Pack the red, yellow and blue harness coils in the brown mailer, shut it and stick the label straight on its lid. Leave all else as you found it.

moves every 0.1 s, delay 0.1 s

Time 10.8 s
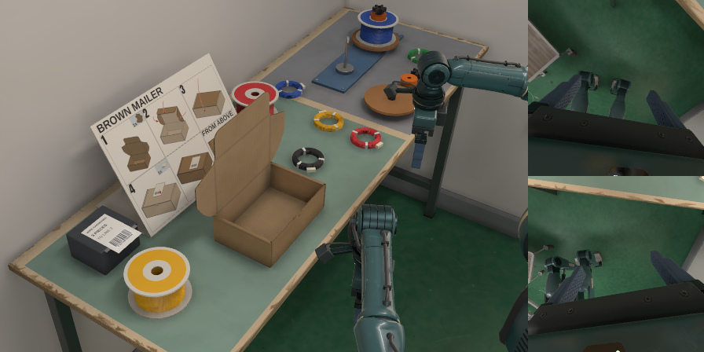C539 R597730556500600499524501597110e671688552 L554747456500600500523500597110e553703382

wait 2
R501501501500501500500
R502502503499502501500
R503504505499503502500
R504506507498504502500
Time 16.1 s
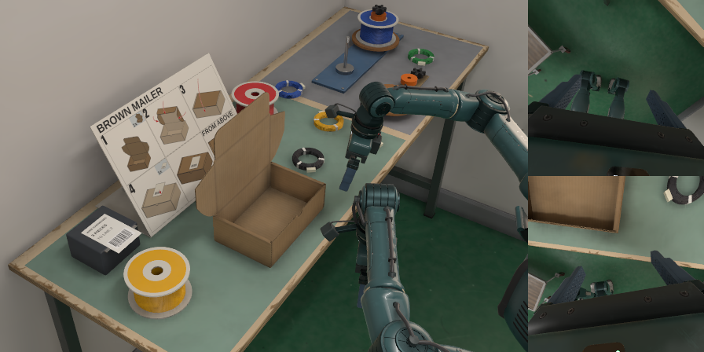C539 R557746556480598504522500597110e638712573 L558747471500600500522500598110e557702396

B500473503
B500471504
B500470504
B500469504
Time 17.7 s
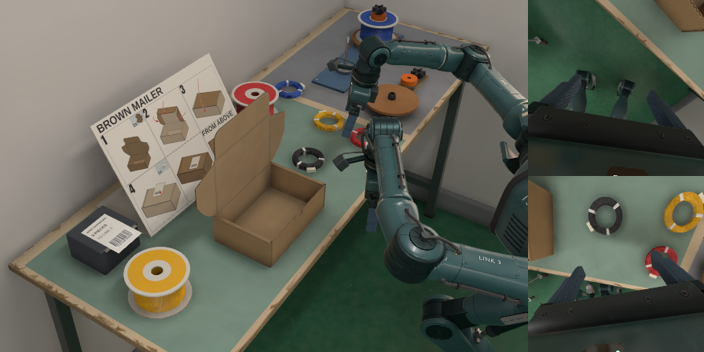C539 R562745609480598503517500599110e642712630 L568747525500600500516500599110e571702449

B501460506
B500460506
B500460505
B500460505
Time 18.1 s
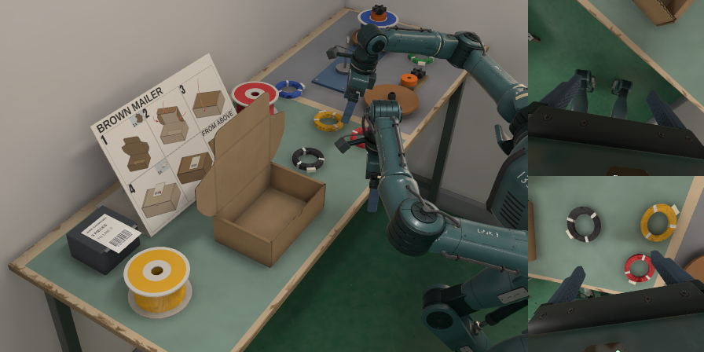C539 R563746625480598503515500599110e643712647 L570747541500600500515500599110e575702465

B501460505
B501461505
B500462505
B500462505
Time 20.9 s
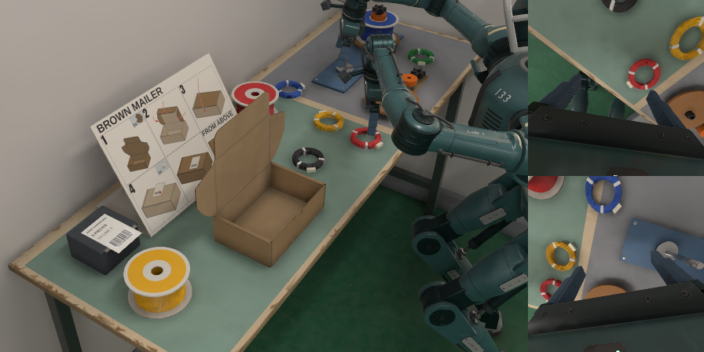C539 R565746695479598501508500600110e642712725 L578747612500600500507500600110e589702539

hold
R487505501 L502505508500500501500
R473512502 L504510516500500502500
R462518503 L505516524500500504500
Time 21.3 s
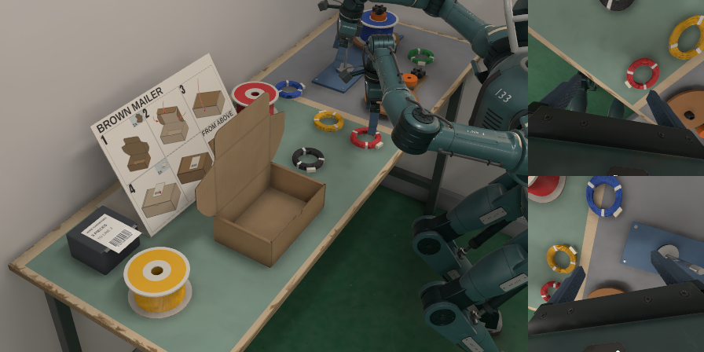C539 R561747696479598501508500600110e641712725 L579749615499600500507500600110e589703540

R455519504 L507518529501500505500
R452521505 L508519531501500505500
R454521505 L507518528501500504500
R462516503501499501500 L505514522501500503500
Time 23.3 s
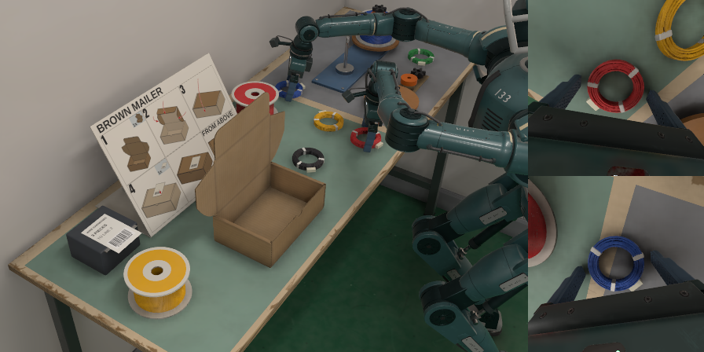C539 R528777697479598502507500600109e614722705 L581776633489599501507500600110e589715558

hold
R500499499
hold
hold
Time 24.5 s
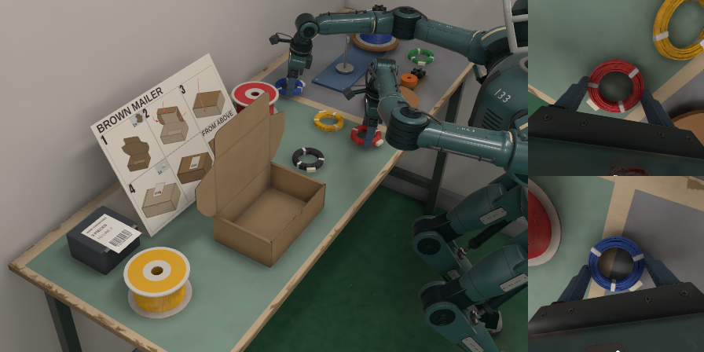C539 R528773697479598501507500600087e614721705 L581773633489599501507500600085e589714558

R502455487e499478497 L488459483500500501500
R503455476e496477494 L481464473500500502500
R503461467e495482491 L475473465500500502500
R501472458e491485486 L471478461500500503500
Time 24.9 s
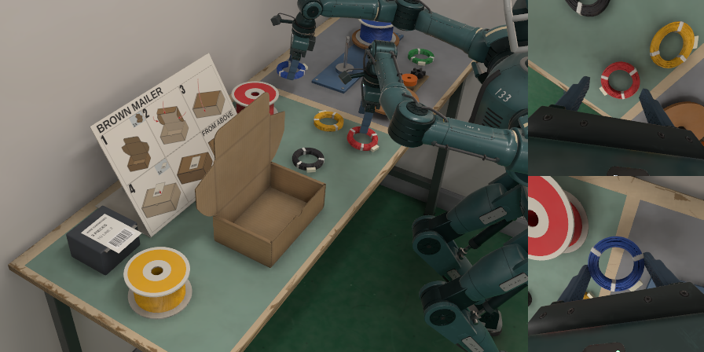C539 R529754689479598502507500600087e614713704 L574756624487599501507500600079e589706551

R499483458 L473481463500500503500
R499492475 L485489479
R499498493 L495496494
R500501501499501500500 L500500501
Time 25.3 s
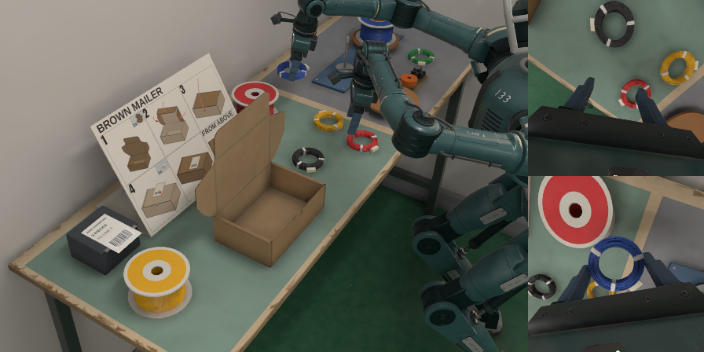C539 R528747676479598502507499600087e610708698 L565750611484599502507499600070e589703538

hold
R500500500
R500497497 L502502503500500500540
R500492489 L508505509500500499500
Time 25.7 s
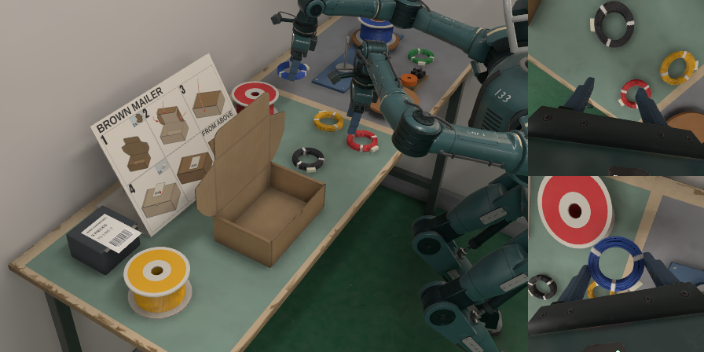C539 R528748676479598502508500600087e610708698 L565750612484599501507500600070e589703538

R499487480 L514510516
R499483474 L519514523500500498500
R499482474 L522515526500500498500
R499486479 L522515526500500498500
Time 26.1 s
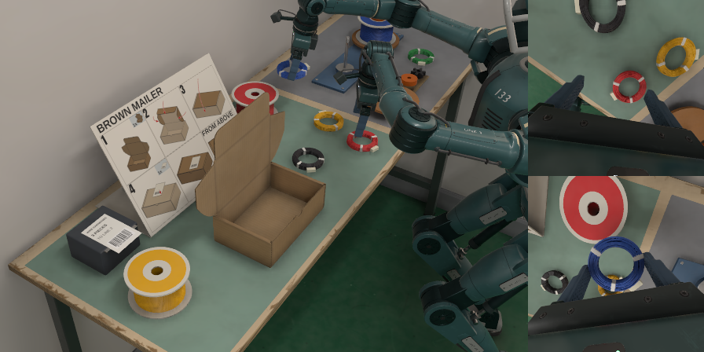C539 R528742667479598502508500600087e608706694 L572755620487599501507500600106e588705544

R500491486 L519514523500500498500
R500496494 L515511518500500498500
L510507512
R500500500
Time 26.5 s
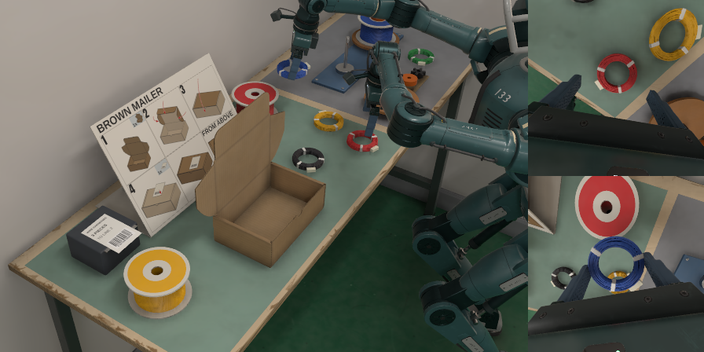C539 R528738662479598502508500600087e606704690 L580760629489599501507500600110e589708553

hold
hold
L498511500
L496523500e499508500
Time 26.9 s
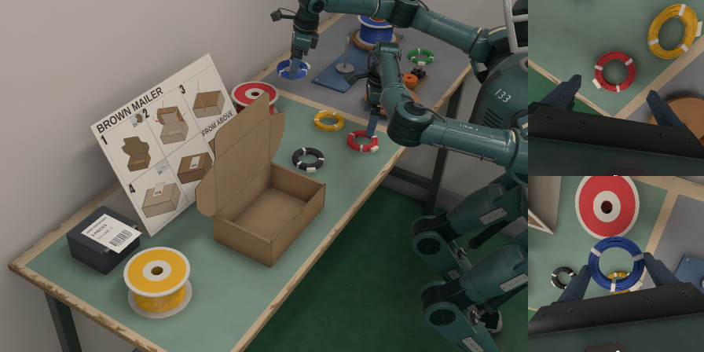C539 R528738662479598502508500600087e606704690 L580761630489599501507500600110e589708554

L495528499
R500499500 L496527499
L497526500
L498521501
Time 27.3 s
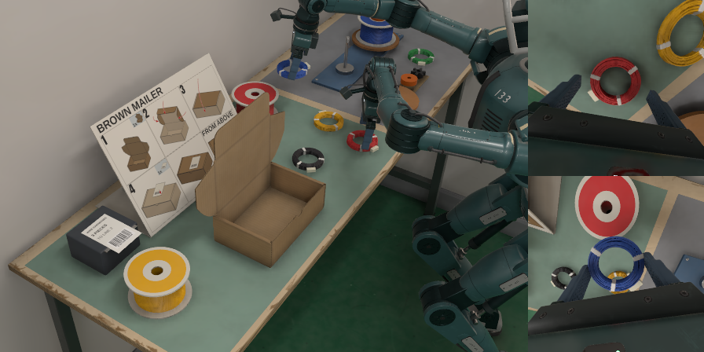C539 R528738662479598502508500600087e606704690 L578773629489599501507500600110e588713554

L499512500
hold
L500500500
L500500500500500500460
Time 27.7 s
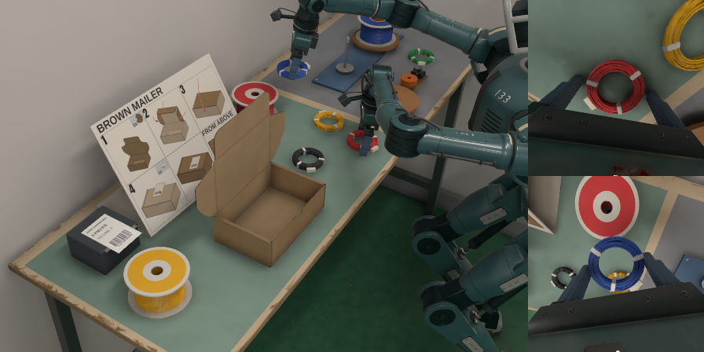C539 R528738662479598502508500600087e606704690 L578778629489599501507500600110e588716554

hold
hold
hold
hold
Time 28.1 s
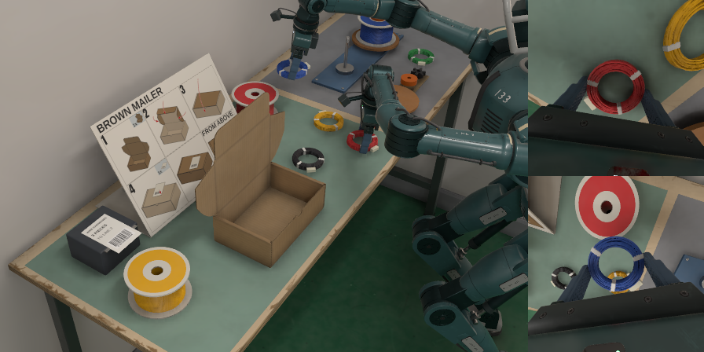C539 R528738662479598502508500600087e606704690 L578778629489599501507500600085e588716554

hold
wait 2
L500497500
L500487500
L499474499
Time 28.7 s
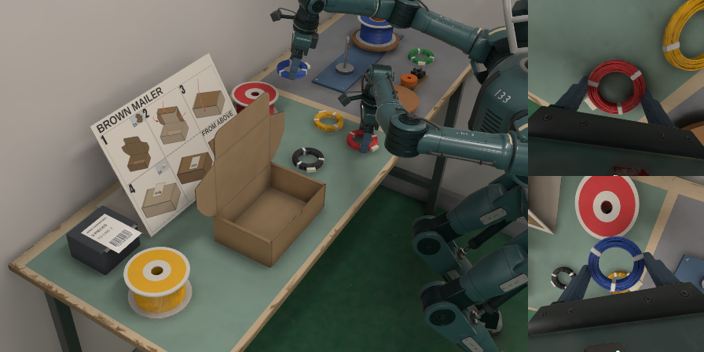C539 R528738662479598502508500600087e606704690 L578777629490599501507500600084e588716554

L496463494
L490459486500500501500
L483464475500500502500e500479478
L476471467500500503500e500483471
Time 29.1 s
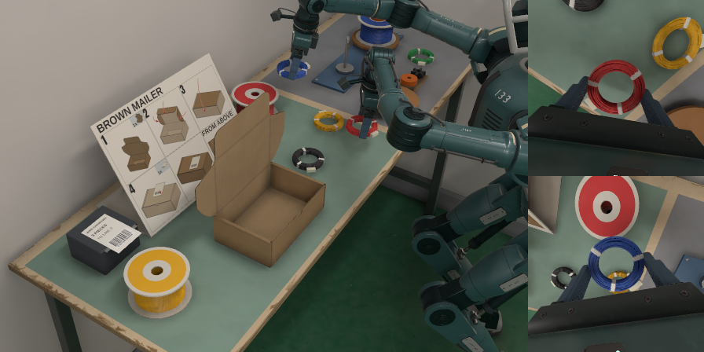C539 R528738662479598501508500600087e606704690 L575761625488599501508500600084e588710551

L474476464500500503500e501488468
L473477462500500503500e502491469
L473476462500500503500e504490470
L472476462500500503500e505490472
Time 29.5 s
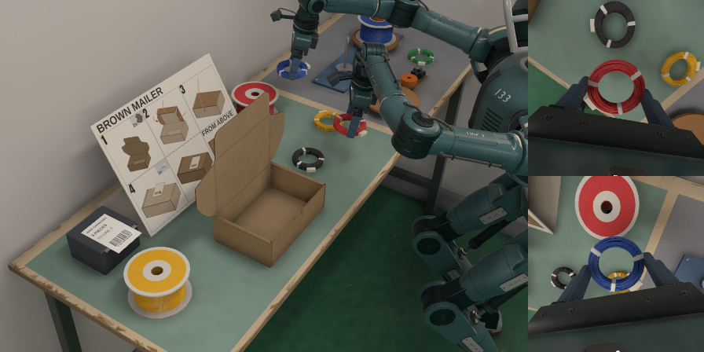C539 R528738662479598502508500600087e606704690 L563750609484599502508499600084e589704537

L473477463500500503500e505493475
L475478466e506493478
L480482472500500502500
L486488480499500502500
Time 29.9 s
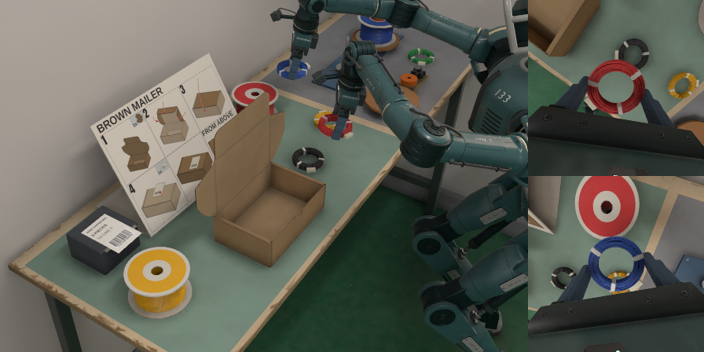C539 R528738662479598502508500600087e606704690 L552740593481598502508499600084e591700526

L493494490
hold
hold
hold
L500500500
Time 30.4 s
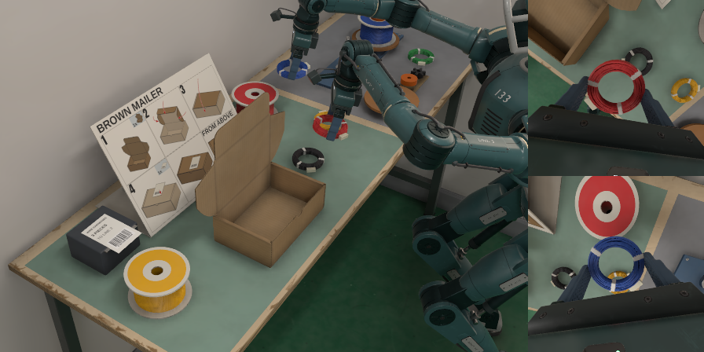C539 R528738662479598502508500600087e606704690 L549738590479598501508500600084e592699523

hold
B500502499
B501505498
B502509496
B503513495
B504516493
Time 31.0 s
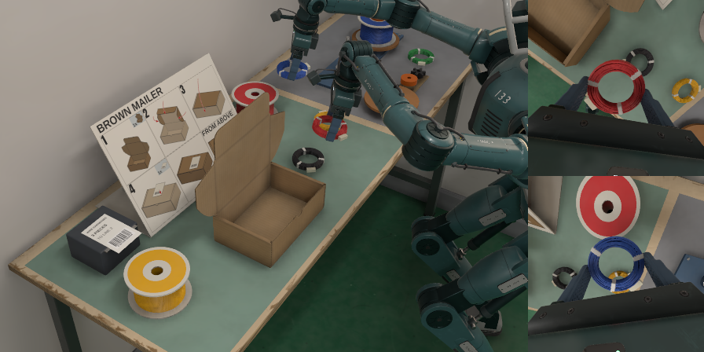C539 R528738661479598502508500600087e606704688 L548738588479598501508500600084e591699521

B504519492
B505522490
B506526489
B506528488
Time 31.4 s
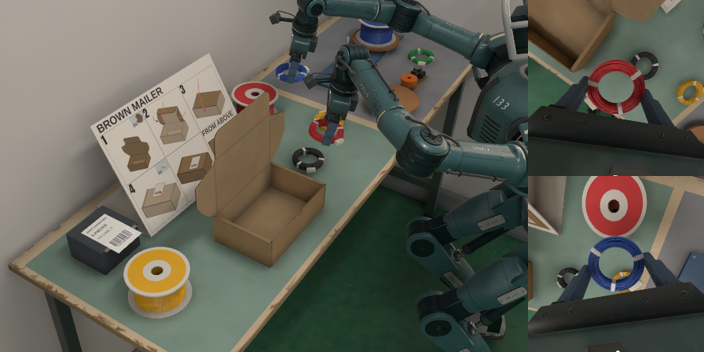C539 R527738656479598502511500599087e606704682 L546738584479598502511500599084e586699515

B506531487
B507532486
B508534486
B508536485
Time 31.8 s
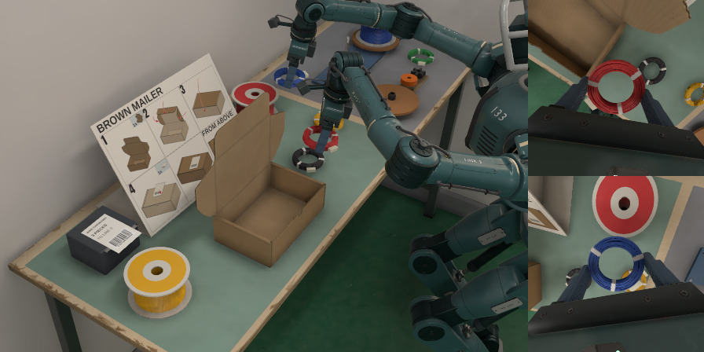C539 R525738649479598503515500599087e605704672 L541738576479598503515500599084e579699506

B508537484
B508537484
B509538484
B509538484
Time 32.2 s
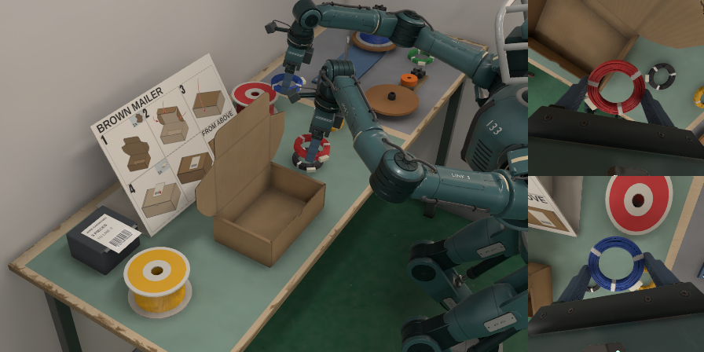C539 R523738641480598504520500598087e604704660 L535738567480598504520500598084e570699496

B509538484
B508537484
B508535485
B508535485
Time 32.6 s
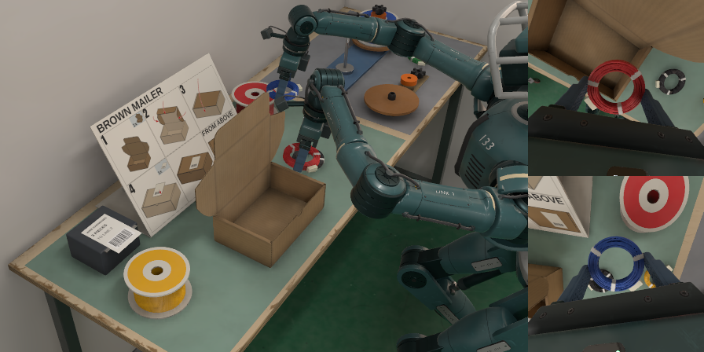C539 R520738632480598505524500597087e602704647 L529738558480598505524500597084e560699485

B507533486
B507531487
B506528488
B506526489
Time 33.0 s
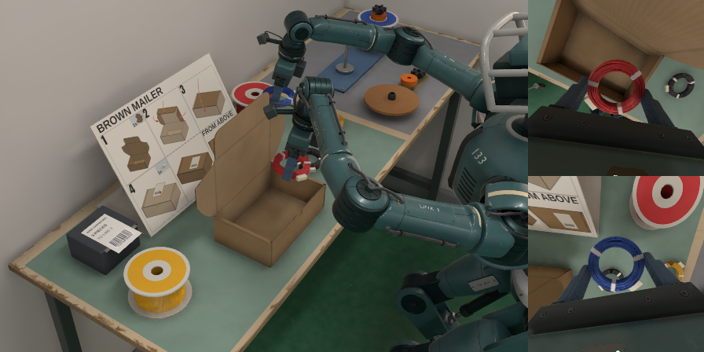C539 R517738625480598506529500596087e599704636 L522738550480598506529500596084e550699476

B505523490
B504520491
B504516493
B503514494
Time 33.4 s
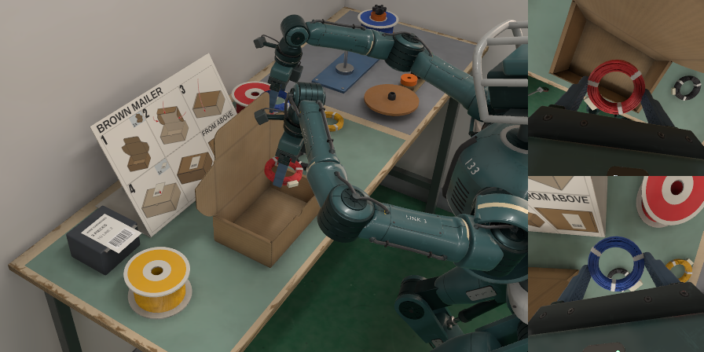C539 R515738620480598507532500595087e598704629 L518738545480598506532500595084e543699470

B502510496
B501506497
hold
hold
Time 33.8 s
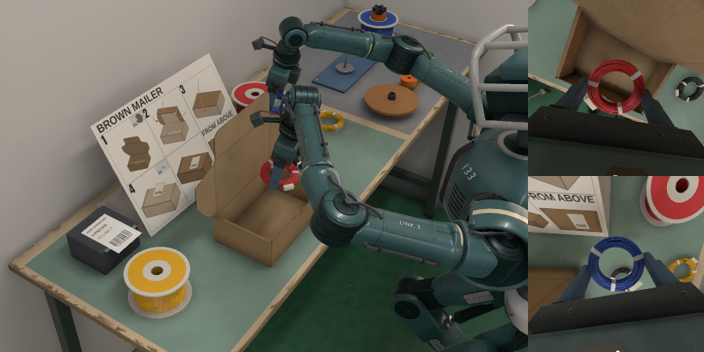C539 R514738618480598507533500594087e597704625 L516738543480598507533500594084e540699467

hold
hold
L496511501499500496500
L491524503498500493500
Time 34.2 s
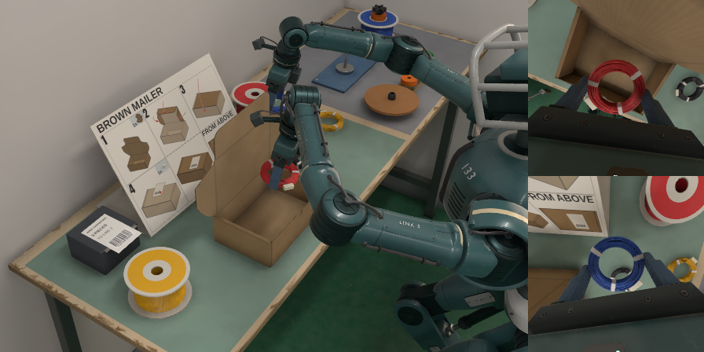C539 R514738618480598507533500594087e597704625 L516738543480598507533500594084e540699467

L490537503498500493500
L492545503498500495500
L494549503
L495548503e497521503
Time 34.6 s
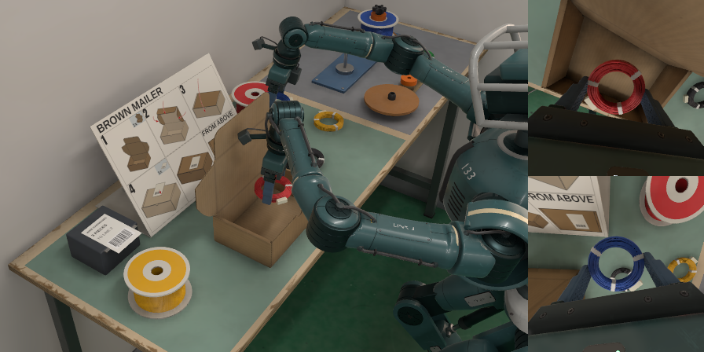C539 R514738618480598507533500594087e597704625 L512752544490599503533500594084e538707471

L496541502e498518501
L498533502e499516500
L499526501e500511499
L500520500500500500525
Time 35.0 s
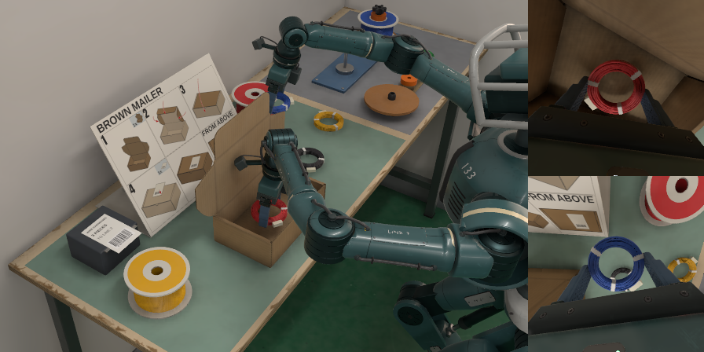C539 R514738618480598507533500594087e597704625 L511771545490599503533500594084e538716472

L500509500
hold
hold
hold
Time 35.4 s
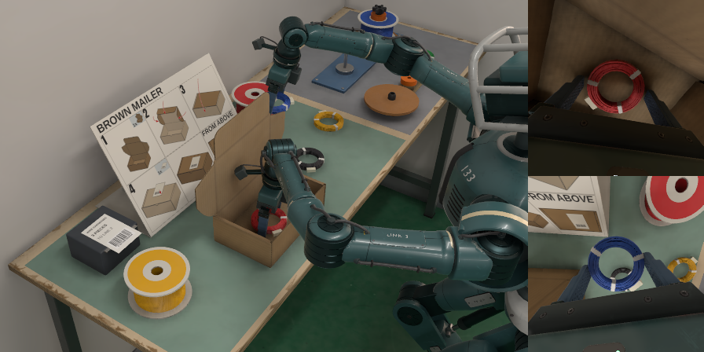C539 R514738618480598507533500594087e597704625 L511776545490599503533500594106e538718472

hold
R502500499
R512502496
R525503492 L500498500
